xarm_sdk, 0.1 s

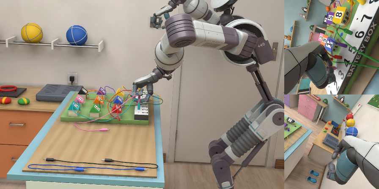R 525 -450 401, 0 0 -100, 100 0 0, 8, tips 24 39 134, 26 79 135, 9 55 93. L 585 252 89, 13 53 -84, -97 22 -1, 0, tips 24 -45 133, 27 -72 136, 9 -55 80. Base. Camera 419 2120 688, 8 -96 -28, -99 -9 5
right.set_servo_cartesian([524.8, -449.7, 401.4, -179.8, -0.3, 90.1])
right.set_gripper_position(54)
right.move_thumb(24.1, 38.6, 133.7)
right.move_index(26.1, 78.6, 135.5)
right.move_middle(8.7, 54.6, 92.7)
left.set_servo_cartesian([585.3, 251.7, 89.5, -179.4, 32.8, -102.6])
left.set_gripper_position(0)
left.move_thumb(24.0, -44.9, 133.3)
left.move_index(26.9, -71.7, 136.3)
left.move_middle(8.6, -55.4, 79.9)
base.move(0.0, 0.0, 0.0)

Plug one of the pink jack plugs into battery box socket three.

right.set_servo_cartesian([524.9, -449.7, 401.2, -179.8, -0.3, 90.1])
right.set_gripper_position(56)
right.move_thumb(24.0, 38.0, 133.1)
right.move_index(25.9, 78.4, 136.2)
right.move_middle(8.7, 53.9, 92.7)
left.set_servo_cartesian([584.1, 252.4, 81.5, -179.5, 32.8, -102.7])
left.move_thumb(26.0, -60.9, 125.3)
left.move_index(29.9, -54.7, 127.3)
base.move(-0.1, 0.0, 0.0)
